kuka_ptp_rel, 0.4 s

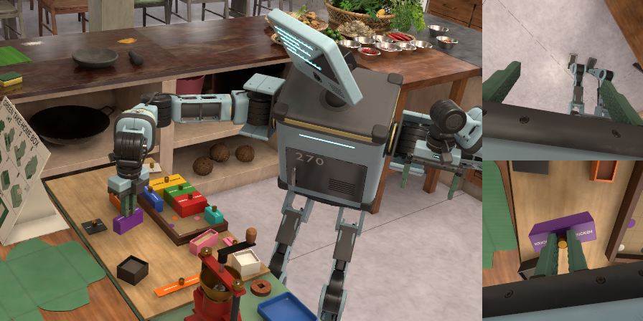R joints 120 60 -83 79 -92 96 127, 562 -455 919, 0 -1 -100, -95 30 0, 13. L joints 151 66 -81 123 -58 112 -116, 355 306 1104, 1 0 -100, 0 -100 0, 110. Torso joints 362. Base. Camera 1802 228 1875, -84 -25 -48, -33 94 9

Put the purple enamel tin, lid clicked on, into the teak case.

R: PTP_REL {A1 1.71, A2 7.54, A3 -0.21, A4 16.68, A5 2.73, A6 1.51, A7 -20.49}
R: GRIP(0.4)
L: PTP_REL {A1 -0.04, A2 0.18, A3 -0.01, A4 0.14, A5 -0.02, A6 -0.04, A7 -0.05}
